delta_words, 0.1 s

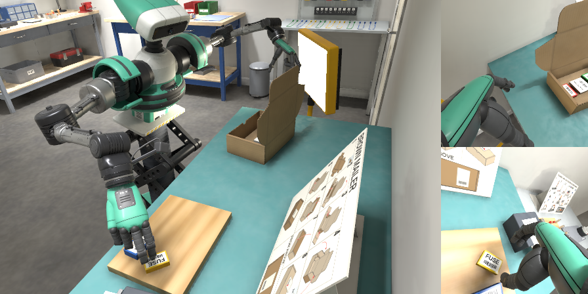R -189 514 453, 1 100 -2, 38 -2 -92, 59, tips 15 10 124, 24 84 125, 6 84 125, -10 40 66, -21 39 59. L 240 430 1280, -25 90 -35, -81 1 59, 96, tips 15 12 123, 24 -106 124, 6 -106 125, -10 -40 66, -21 -39 60. Base. Camera 616, -3 53 85, 100 5 0

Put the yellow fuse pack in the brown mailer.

R right 8 down 16 away 7 tipaway 0 close 6t501508500i500497500m500496500r500501499l500500499 L right 0t501501500i500500500m500500500l500500500 B500500500
